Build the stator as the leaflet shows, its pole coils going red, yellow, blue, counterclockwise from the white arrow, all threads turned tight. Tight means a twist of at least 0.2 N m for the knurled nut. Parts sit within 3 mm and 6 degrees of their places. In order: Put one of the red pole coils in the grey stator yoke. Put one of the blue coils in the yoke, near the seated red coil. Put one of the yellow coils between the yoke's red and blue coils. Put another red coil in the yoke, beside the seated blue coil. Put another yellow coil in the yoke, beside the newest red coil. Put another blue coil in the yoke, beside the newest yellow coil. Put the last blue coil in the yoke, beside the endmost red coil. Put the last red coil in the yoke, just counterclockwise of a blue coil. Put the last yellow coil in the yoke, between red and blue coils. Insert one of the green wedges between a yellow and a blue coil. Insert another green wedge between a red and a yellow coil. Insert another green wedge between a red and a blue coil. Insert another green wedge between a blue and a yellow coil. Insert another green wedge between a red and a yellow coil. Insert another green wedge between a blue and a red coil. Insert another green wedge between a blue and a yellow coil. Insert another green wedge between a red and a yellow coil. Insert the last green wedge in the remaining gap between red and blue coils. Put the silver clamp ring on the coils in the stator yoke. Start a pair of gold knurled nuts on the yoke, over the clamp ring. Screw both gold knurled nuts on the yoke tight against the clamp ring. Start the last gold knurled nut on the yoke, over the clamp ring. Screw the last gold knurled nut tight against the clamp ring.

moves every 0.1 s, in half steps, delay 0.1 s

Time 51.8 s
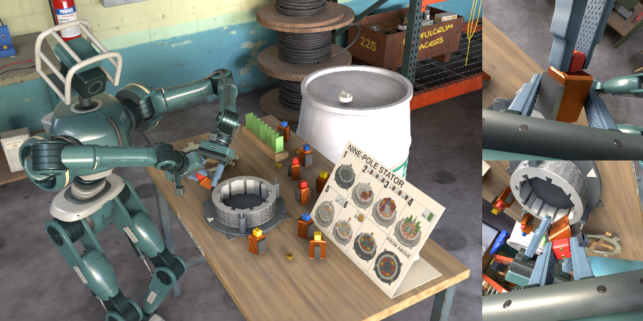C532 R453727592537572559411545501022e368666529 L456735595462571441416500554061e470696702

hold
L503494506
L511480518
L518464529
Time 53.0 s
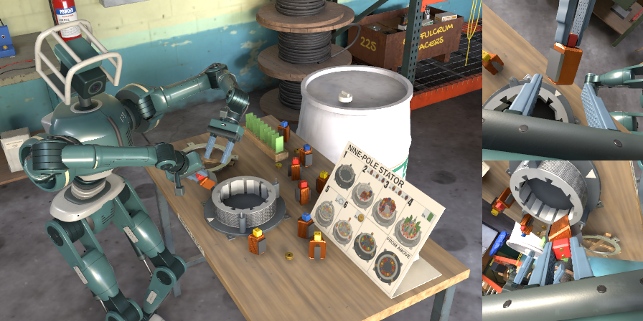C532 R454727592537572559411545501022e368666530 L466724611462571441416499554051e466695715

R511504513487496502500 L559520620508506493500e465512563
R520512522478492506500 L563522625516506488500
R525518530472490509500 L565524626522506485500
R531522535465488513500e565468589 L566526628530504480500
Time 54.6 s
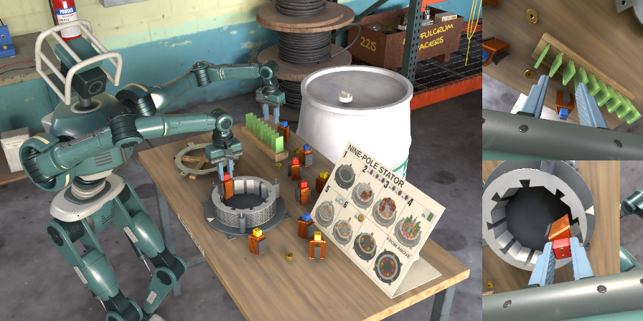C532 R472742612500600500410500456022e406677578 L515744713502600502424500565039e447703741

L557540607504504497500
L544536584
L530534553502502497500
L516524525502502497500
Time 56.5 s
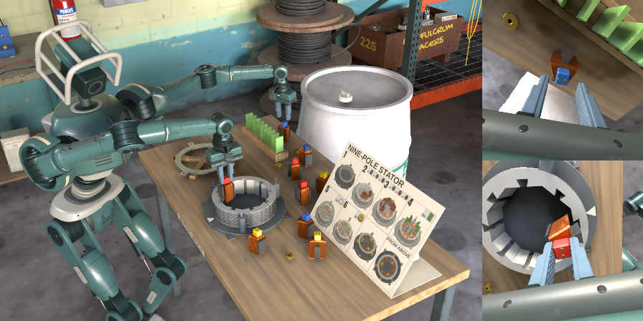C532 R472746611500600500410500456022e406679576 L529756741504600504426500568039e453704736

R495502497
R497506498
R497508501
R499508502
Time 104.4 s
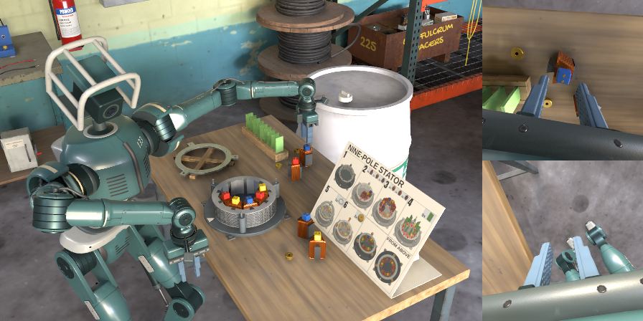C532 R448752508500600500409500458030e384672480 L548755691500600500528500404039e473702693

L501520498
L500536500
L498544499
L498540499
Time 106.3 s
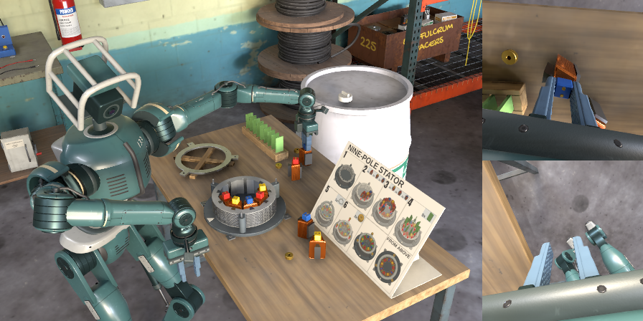C532 R449752508500600500409500458030e384672480 L548763690500600500529501404022e473704693

L492386489500512500500
L475376467501524498500
L453388444501536498500
L433410423500544500500
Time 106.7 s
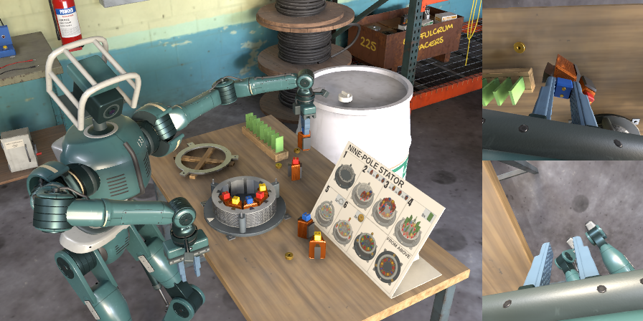C532 R448752508500600500409500458030e384672480 L545742686500600501517501402022e472702694

L420430409499548502500
L415448402499552502500
L411460397499554502500
L409470396500556500500
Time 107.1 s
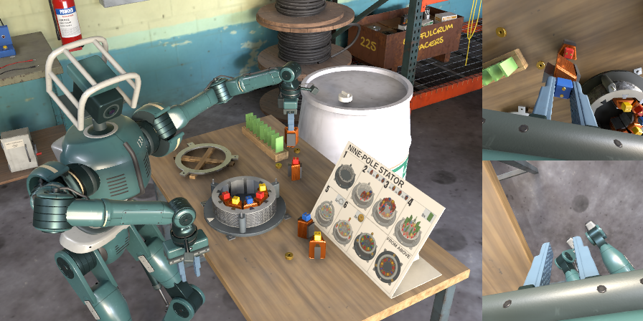C532 R448752508500600500409500458030e384672480 L529729668500600500482500402022e468703698

L407478395500554500500
L406488394499552502500
L406496394501548503500
L412512400499542502500e514482483
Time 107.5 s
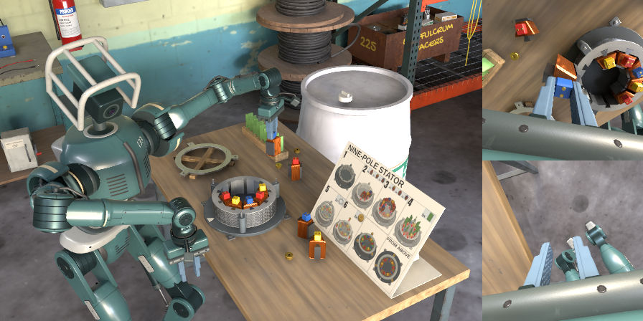C532 R448752508500600500409500458030e384672480 L511726646501600501448501415022e468703699

L422534410499536502500e512482486
L451570445499522502500
L478596478
L495588497
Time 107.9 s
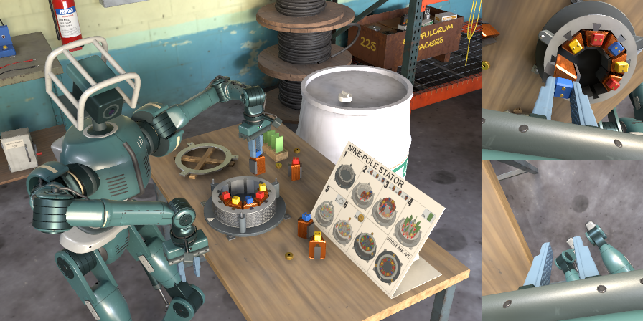C532 R448752508500600500409500458030e384672480 L498736631501600501431501428022e470701696

L497558501
L498524499
L498506499
hold
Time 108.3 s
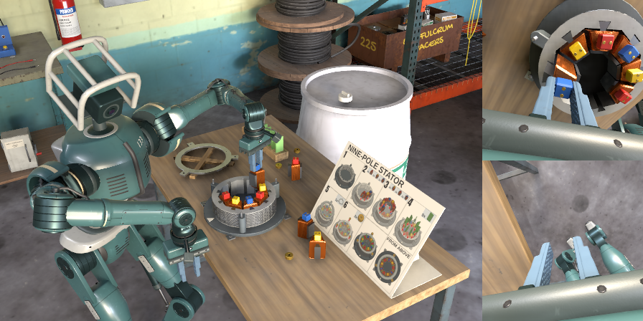C532 R448752508500600500409500458030e384672480 L498747631500600500431501428022e468704698

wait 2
L499498502
L499502502
L498504503
L496502503
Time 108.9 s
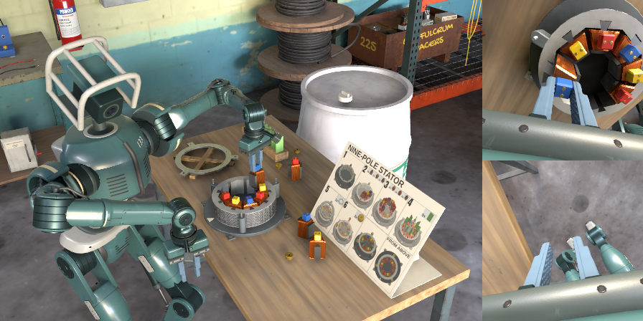C532 R448752508500600500409500458030e384672480 L498748631500600500431500428022e468704698

L497504501
L500506500
L500508500
L500506500
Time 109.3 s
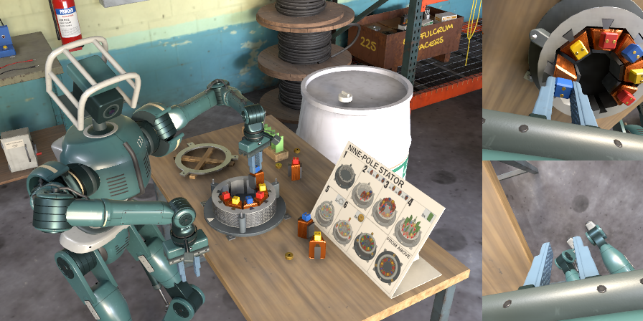C532 R448752508500600500409500458030e384672480 L498750632500600500431501428022e467704699

L498506499
L500508500
L500508500
L500506500
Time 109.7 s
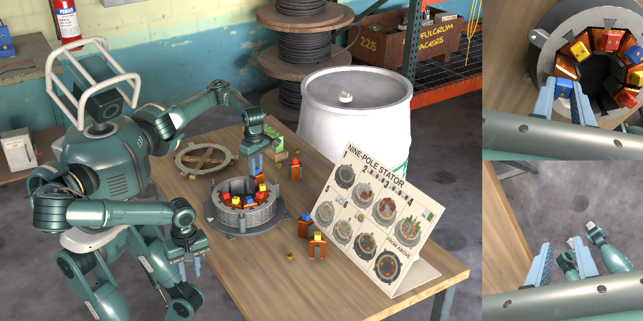C532 R448752508500600500409500458030e384672480 L498752632500600500431501428022e467705699

L498506499
L498508499
L500508500
L500508500
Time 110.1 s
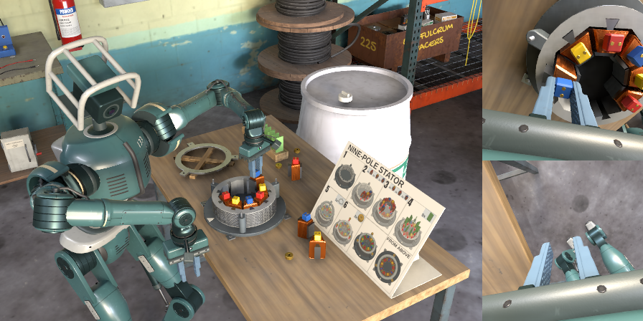C532 R448752508500600500409500458030e384672480 L498754632500600501431501428022e467705699

L500506500
L497506501
L500506500
L500508500
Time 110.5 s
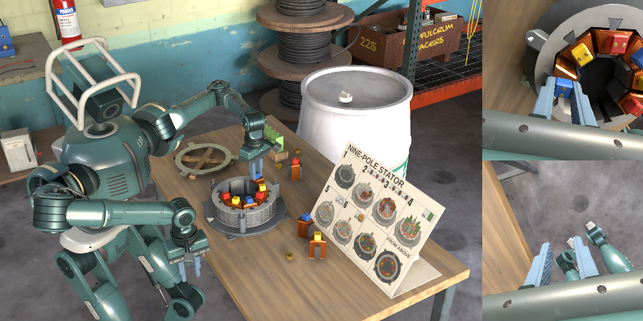C532 R448752508500600500409500458030e384672480 L498756632500600500431501428022e467705699

L500508500
L498506499
L498506499
L500506500
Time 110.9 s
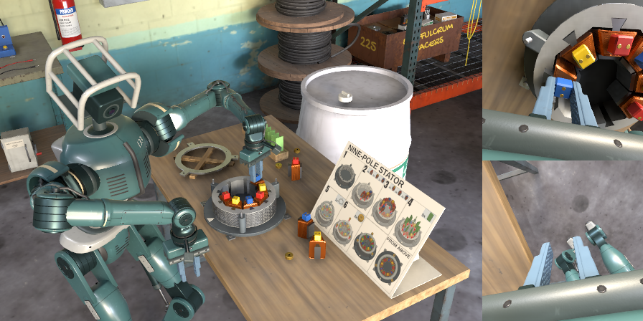C532 R448752508500600500409500458030e384672480 L498759632500600500431501428022e467706699

L500508500
L500508500
L498508499
L497506501
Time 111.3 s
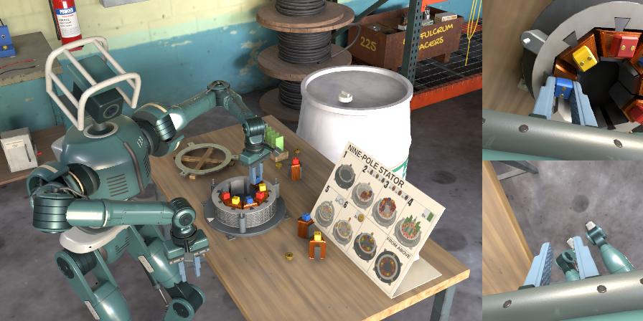C532 R448752508500600500409500458030e384672480 L498761632500600501431501428022e467706699

hold
L500500500
hold
hold
L500496500500500500500
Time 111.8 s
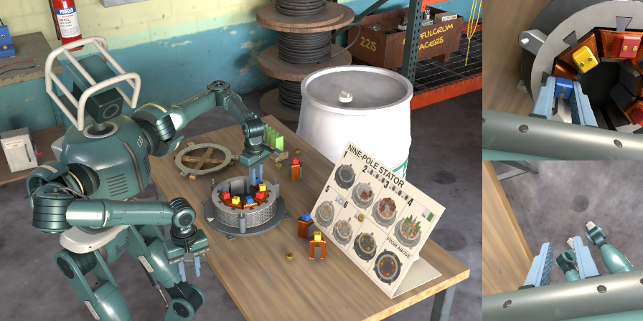C532 R448752508500600500409500458030e384672480 L498762632501600501431501428022e467706699

hold
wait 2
L500500500500500500510
L500500500500500500508
hold
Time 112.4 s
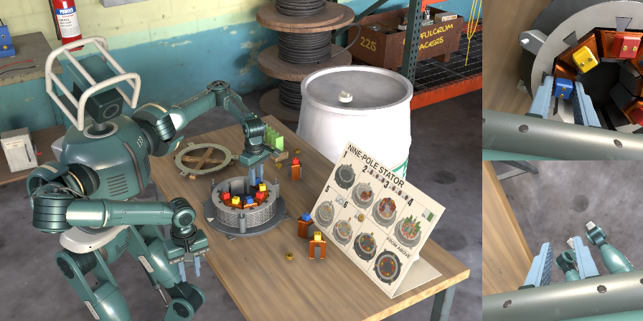C532 R448752508500600500409500458030e384672480 L498762632501600500431501428027e467706699

hold
L500496500
L499486502
L499470502
L497448501
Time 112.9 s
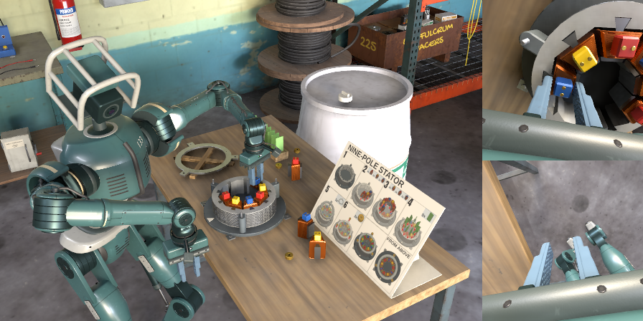C532 R448752508500600500409500458030e384672480 L498761632501600500431501428030e467706699

L500438500
L501448498
L500468500
L500486500
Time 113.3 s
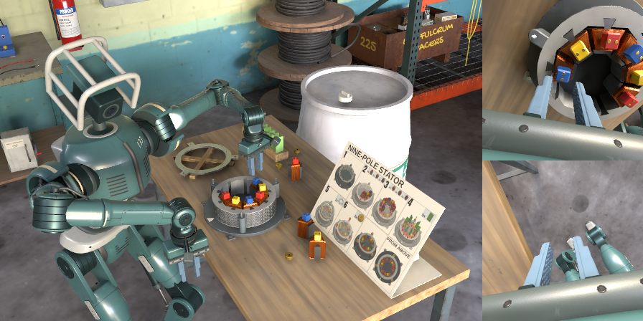C532 R448752508500600500409500458030e384672480 L498750632501600500431501428030e467705699

L500496500499500502500
hold
hold
hold
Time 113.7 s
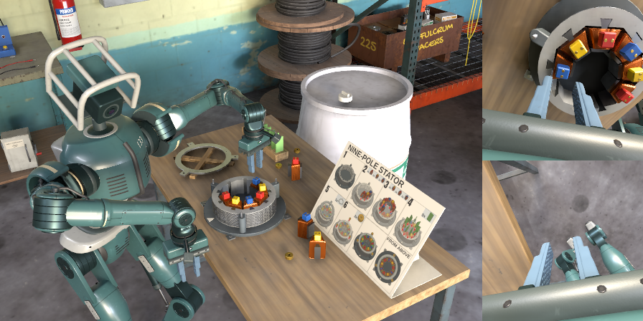C532 R448752508500600500409500458030e384672480 L498748632500600500431500428030e467705699

hold
L501502498
hold
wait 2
B500500502
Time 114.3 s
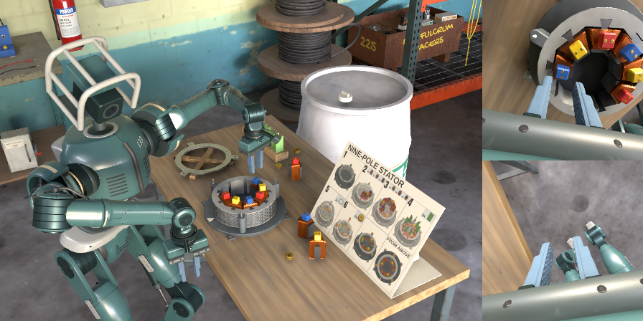C532 R448752508500600500409500458030e384672480 L498748632500600500431500428030e467704699

B501501509
B502501521
B502502535
B503503547
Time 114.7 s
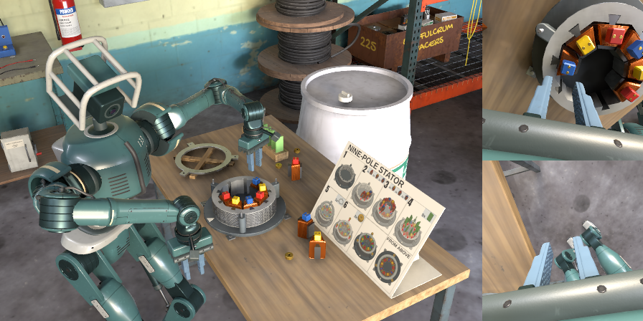C532 R452752511500600500411500454030e387672480 L497748636500600500434500425030e465704701

B504504557
B505504565
B505504572
B505505577
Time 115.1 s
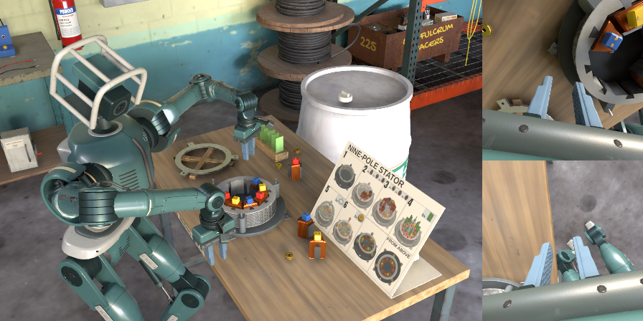C532 R466752523500600500419500442030e408672484 L492748654500600500445500416030e450704714

B505505580
B506505580
B506505578
B505505574
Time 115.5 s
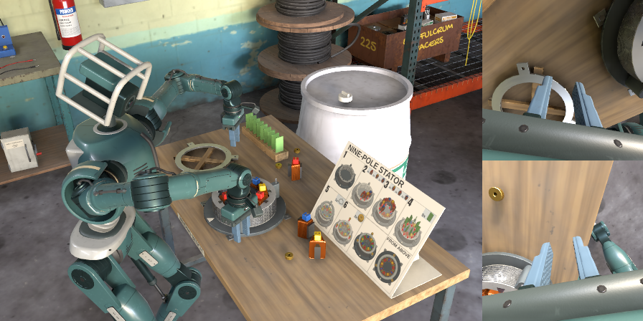C532 R486752549500600500436500423030e436672494 L477748682500600500469500405030e424705729

B504505568
B504504560
B504503550
B503502538
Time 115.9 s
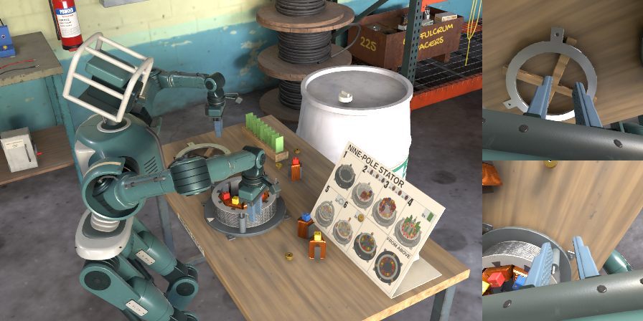C532 R495752571500600499452499412030e458672509 L462748701500600500487500401030e400705736

B502502526
B501501513
hold
hold
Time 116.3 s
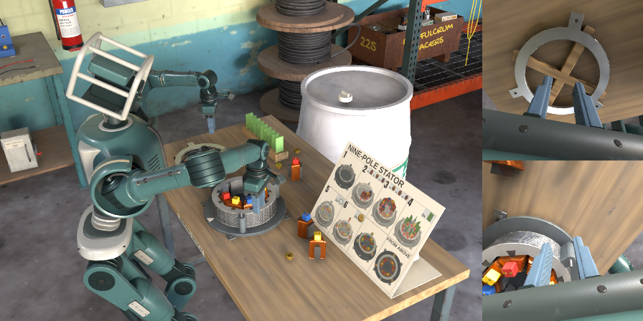C532 R498752579500600499458500409030e466672516 L456748706500600500494500400030e390705738

hold
hold
R515498502500504500509
R534496501500508500500
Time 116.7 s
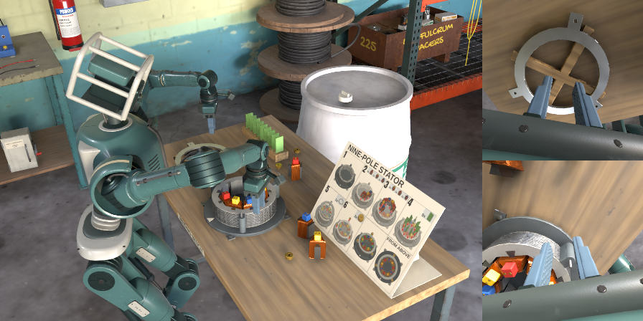C532 R498752579500600500457500410030e466672516 L456748706500600500494500400030e390704738

R565494502500516500500
R591494505500524500500
R610494504500532500500
R617498504500536500500e533528564
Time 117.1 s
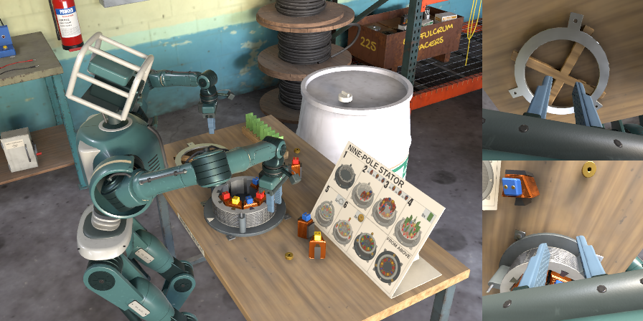C532 R510751580500600500448500415039e469675521 L456748706500600500494500400030e390704738

R607502505500534500500
R589508504498526499500
R563516503499518497500
R538520501501510498500
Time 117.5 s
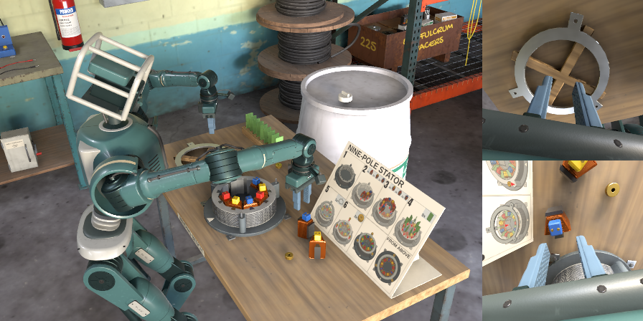C532 R534751581499600500429499430039e476682534 L456748706500600500494500400030e390705738

R516514500
R504504500
hold
hold
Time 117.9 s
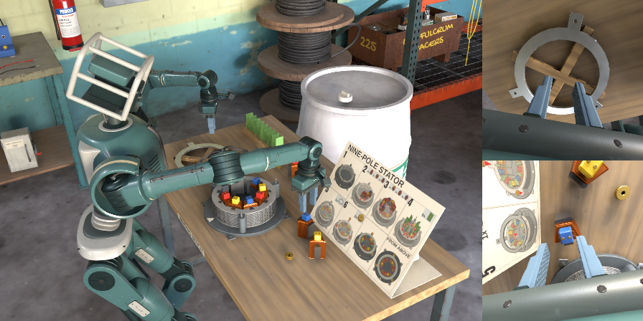C532 R537753582500600500427500432039e478686538 L456748706500600500494500400030e390705738

R501510498
R498520499
R495538497
R495546497
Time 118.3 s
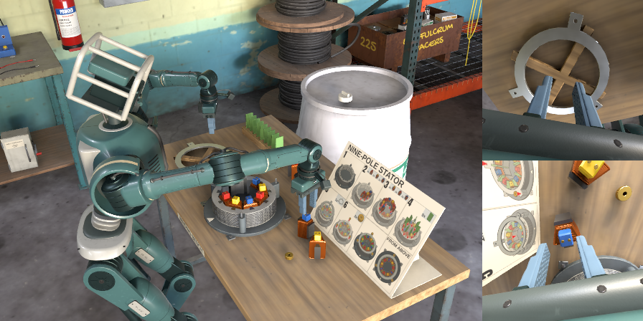C532 R537756581500600500427500432039e478686537 L456748706500600500494500400030e390705738

R495542497
R497528498
R498514499
hold
